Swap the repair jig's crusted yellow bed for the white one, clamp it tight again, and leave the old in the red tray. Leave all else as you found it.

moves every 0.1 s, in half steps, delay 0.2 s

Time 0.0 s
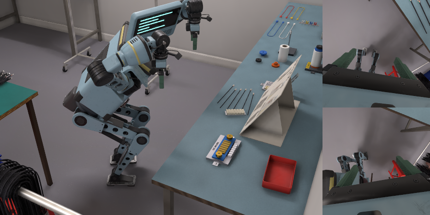C534 R494727644500600499502499400110e427700620 L540721734499600500502500400110e516701798

hold
R500496500 L500494500
R497484500e503492490 L497482500e496484499
R496468499e505478484 L496466499e491466498
R496456499e504464485 L496454499e487456498
R497448500e504456491 L497450500501500498500e486454492
R502450501e502456494 L502452501e488456493
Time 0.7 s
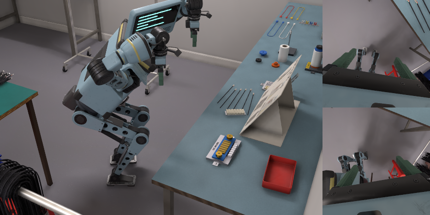C534 R494721644500600499502499400110e428695617 L539714734499600500502500400110e514695797

R503460500501500498500e502458494 L500458500e490458497
R500460500e499458494 L500460500e490460497
R500460500e501458496 L501460498e491460496
R502462501e504458495 L503462500e491460496
R503462500e504458495 L503462500e490460497
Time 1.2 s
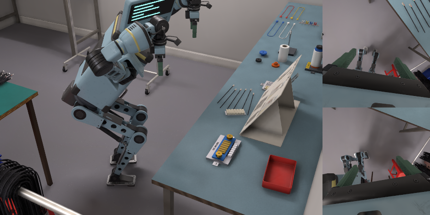C534 R494708644500600500502500400110e428683616 L539701734500600501502501400110e510682795

R503460500499500502500e505458496 L502460501e491460496
R503462500e505460496 L502462501e492462497
R503472500e503466492 L503474500499500502500e496466502
R503486500e504480491 L503488500e500478503
Re504496495 L503498500
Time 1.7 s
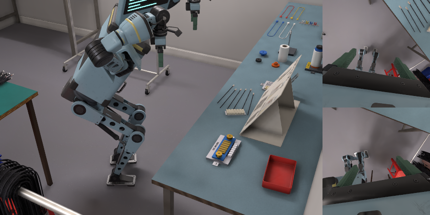C534 R494698644500600499502499400110e429671614 L539692734500600501502501400110e508672794

hold
hold
hold
hold
B501499499
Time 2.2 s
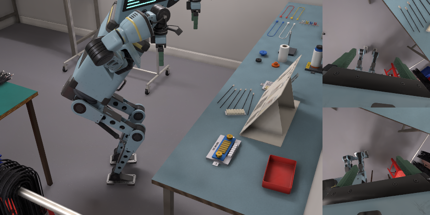C534 R494698644500600499502499400110e430671614 L540691734499600500502500400110e508671794

B502497498
B504493496
B507490495
B509487493
B511483490
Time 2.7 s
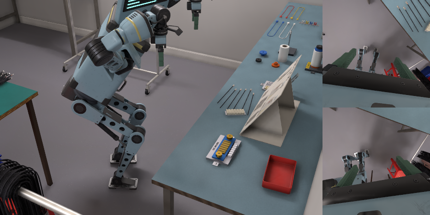C534 R495697640500600499501499400110e430671611 L541691730499600500501500400110e511671791

B513480488
B515478487
B517475486
B518472485
B520470483
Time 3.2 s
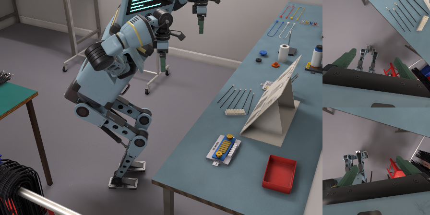C534 R498697626500600499496499400110e432671599 L548691713499600500496500400110e520671775

B521469482
B522467481
B523465480
B524463480
B525462479
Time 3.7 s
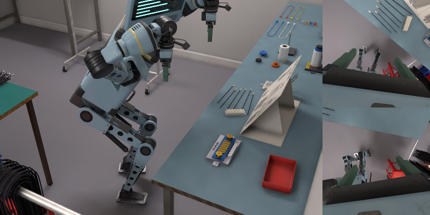C534 R502697603500600499489499401110e434671581 L558691686499600500489500401110e534671750

B525462478
B525461478
B525461478
B525462478
B525462478
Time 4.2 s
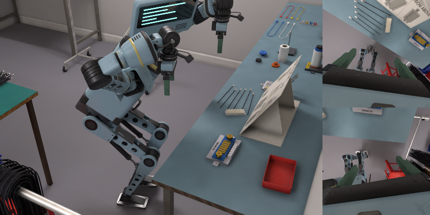C534 R503697575500600499481499402110e434671559 L567691653499600501481500402110e548671719

B524462479
B523464480
B523465480
B522467481
B521469482
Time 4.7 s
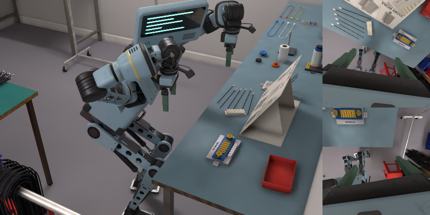C534 R502698548500600499473499404110e432671538 L572691621500600501473501404110e559671688

B519471484
B517473485
B516475486
B514479487
B513481489
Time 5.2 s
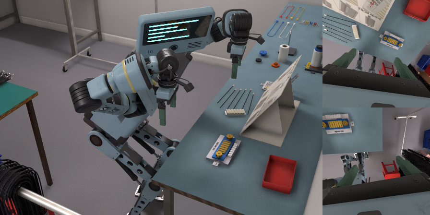C534 R500698527500600499467499406110e430671522 L574691596500600501467501406110e566671664

B511484491
B508488493
B506491495
B504494497
hold
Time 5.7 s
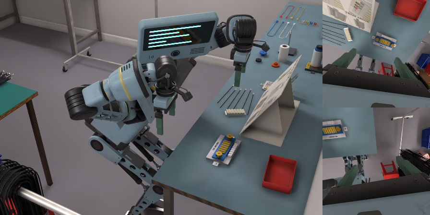C534 R499698517499600499464499407110e428671513 L575691583500600501464501407110e569671651

hold
hold
E505503
E526517
E553534
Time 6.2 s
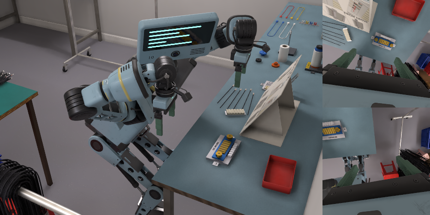C534 R499697516499600499464499407110e428671513 L575691582500600501464500407110e569671650

E573547
E573547
E552533
hold
hold
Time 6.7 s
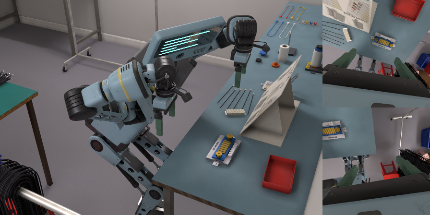C534 R499698516499600499464499407110e428671513 L575691582500600501464500407110e569671650

hold
hold
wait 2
L502512518
L504526539500502500500
L508540562
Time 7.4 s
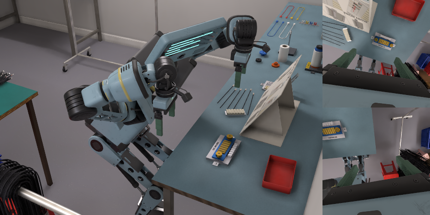C534 R499698516499600499464499407110e428671513 L575692582500600501463500407110e570672652

L510552580498504499500
L511560593
L509560595500504500500e544536601
L511562593502504501500e532536601
L509564595502504501500
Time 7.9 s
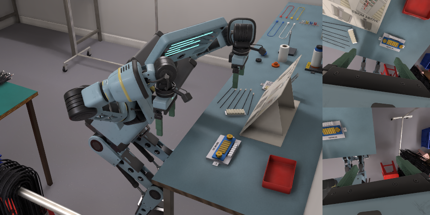C534 R499697516500600499464499407110e428671513 L577705603500600500461500408110e584680677

L509562595500504500500
L511560596500504500500
L511562596502506501500e500544600
L511564596
L511560593500504500500
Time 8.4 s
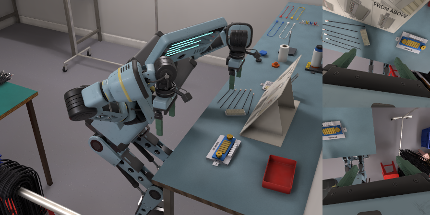C534 R499697516500600499464499407110e428671513 L580723629500600500457500410110e588693705

L509560592500504500500
L507552581
L506544568503502500500
L506532548
L504522532502502501500e479508537
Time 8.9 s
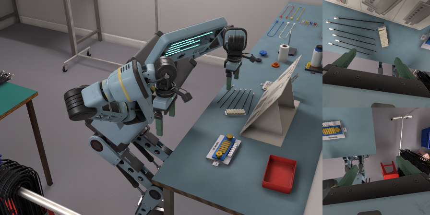C534 R499697516500600499464499407110e428671513 L582739654500600499454499411110e582705730

L502510514e489500519
Le498498503
L500500500
hold
hold
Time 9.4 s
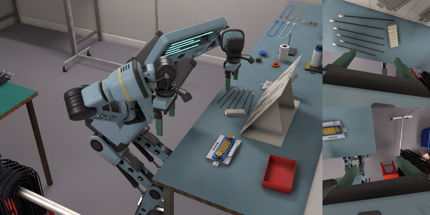C534 R499698516499600499464499407110e428671513 L582743659500600500452500412110e579707734

R498502499500502500500
R497506493501504498500
R495512489504508498500
R494518484507514497500
R494526481508518496500e488538479
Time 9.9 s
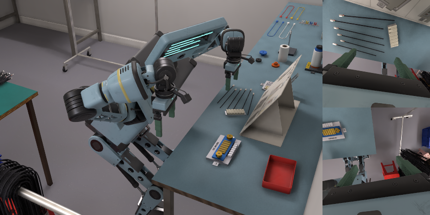C534 R498699515500600501461501408110e427673512 L582743660500600500453500412110e579706734

R493534478511520495500e490550473
R496540478512522496500e491554471
R502546477512524496500e495560469
R508554481515526496500e500568466
R515558486516526499500e508572464
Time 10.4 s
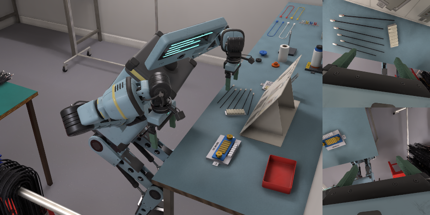C534 R498709509506599510444512418110e424686505 L582743660500600500453500412110e579706734

R523560492514524500500e521572463
R532562500515520503500e529576462
R540562509514518505500e544572462
R548560519511516505500e554566465
R556552527507514507500e565558467
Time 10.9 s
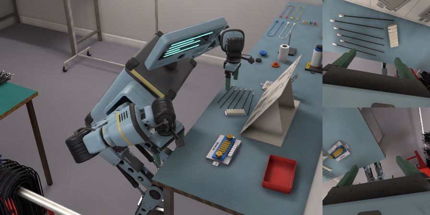C534 R505725508509597523427522435110e431707495 L582743660500600500453500412110e579706734

R561546535504512508500e574550471
R562542541501510508500
R559534544497508508500e587532480
R557528547494506508500e575502487
R555520551490506508500e579490492
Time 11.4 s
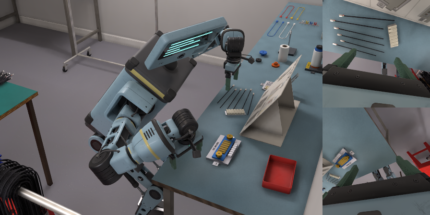C534 R521738518504597525419518444110e453721487 L582743659500600500453500412110e579706734

R550516547487506505500e578490496
R543512543485504504500e573490500
R536510540485504504500e568484504
R531508536486504502500e555482505
R524504529486502500500e549484507
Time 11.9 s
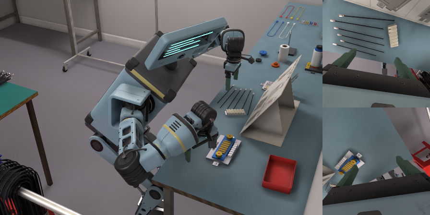C534 R534742531500599512416506446110e474717486 L582743659500600500453500412110e579706734

R520502524487502501500e541482507
R515502518490502500500e531482507
R511500512493502500500e521486505
R505500506496502499500
hold
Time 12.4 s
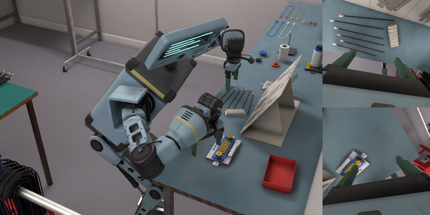C534 R539743537500600501414500448110e484713488 L582743660500600500453500412110e579707734

hold
R513506516500514500460
R530514533498530499460
R546520552498546499460
R557524565500558500470
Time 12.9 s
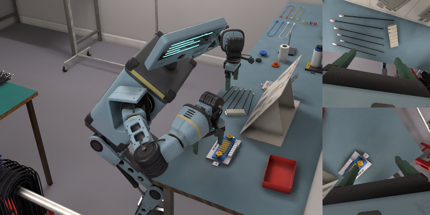C534 R542744541500600500409500458090e489713490 L582743659500600500453500412110e579707734

R553532560500556500500
R543540547500544500500
R525538527500526500500
R509532511500510500500e508508503
R502518501
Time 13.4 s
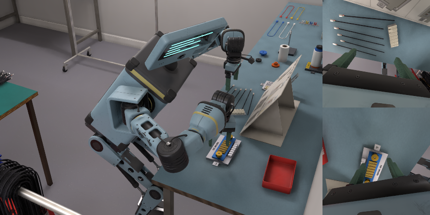C534 R554753555500600500400500500060e506715496 L582743660500600500453500412110e579707734

hold
hold
hold
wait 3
R500510497500536500482
R501520496500566500500
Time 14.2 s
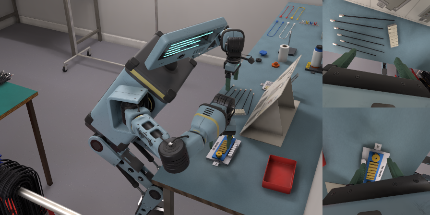C534 R555755555500600500400500501060e506715496 L582743660500600500453500412110e579706734

R500532497500548500500
R498542499
R498538499500502500500
R500528500500500500460
R500514500500500500460
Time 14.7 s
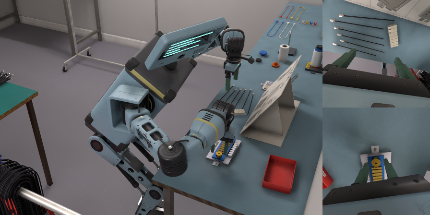C534 R554764554500600500406500533042e504719496 L582743660500600500453500412110e579706734

R500504500500500500472
hold
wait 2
R500504500500450500500e500496500
R500504500500402500500
R500504500500386500500
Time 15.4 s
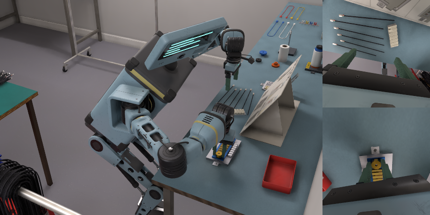C534 R555765554500600500404500529027e504719495 L582743660500600500453500412110e579706734

R499504502500382500500
R497504500502382501500e498500499
R497504500502382501500
R497504500502382501500
R497504500500384500500e500504500
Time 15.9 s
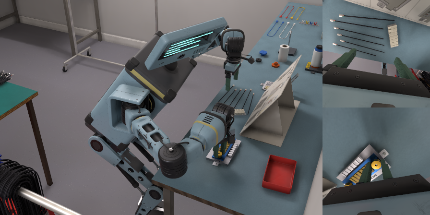C534 R555765554500600500430500429027e505720496 L582743660500600500453500412110e579706734

R497504500502384501500
R496506499502384501500
R497506498502382501500e497502498
R497506498502382501500
R497506498502382501500
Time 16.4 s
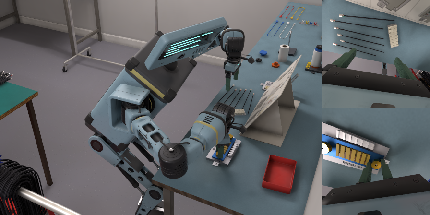C534 R555765554501600500532500405027e505721496 L582743660500600500453500412110e579706734

R497506498502382501500e497502498
R497506498500384500500
R498506496500384500500
R498506496499384502500
R498506496499382502500e500500500
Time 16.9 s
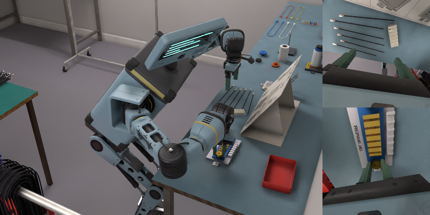C534 R555765555501600500599499486026e505722496 L582743660500600500453500412110e579707734

R500506497500384500500
R500506497500384500500
R500506497500384500500e498502499
R500506497500384500500
R500506497500382500500
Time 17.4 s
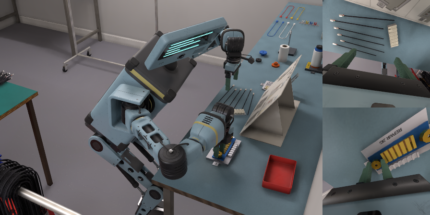C534 R555765554500600500557500582026e505722496 L582743660500600500453500412110e579707734

R500506497502382501500
R500506497502382501500e497500498
R500506500501392498500
R500506500501432498500
R500506500502476501500
